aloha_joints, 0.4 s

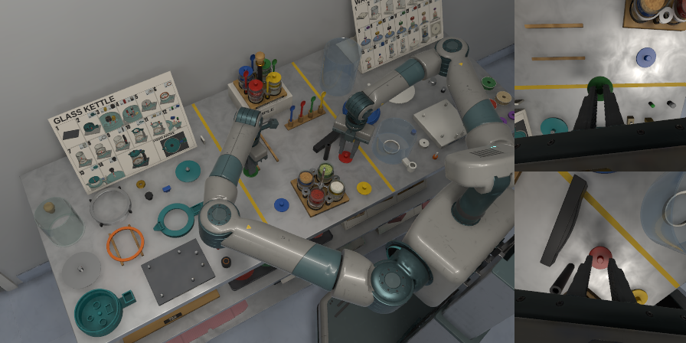R joints 89 42 -99 122 -96 82 -29, 501 -175 823, 0 1 -100, -94 -34 0, 30. L joints 94 30 -95 91 -86 87 -37, 653 152 896, -1 0 -100, -99 12 1, 13. Torso joints 631. Base. Camera 12 711 2291, 38 -35 -86, -68 -73 0
[1.647, 0.531, -1.658, 1.587, -1.502, 1.523, -0.637, 0.10, 1.550, 0.726, -1.730, 2.126, -1.675, 1.427, -0.507, 0.24, 0.631, 0.000, 0.000, 0.000]

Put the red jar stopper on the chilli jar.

[1.647, 0.531, -1.658, 1.588, -1.502, 1.523, -0.637, 0.05, 1.521, 0.725, -1.743, 2.117, -1.710, 1.410, -0.509, 0.24, 0.631, 0.000, 0.000, 0.000]
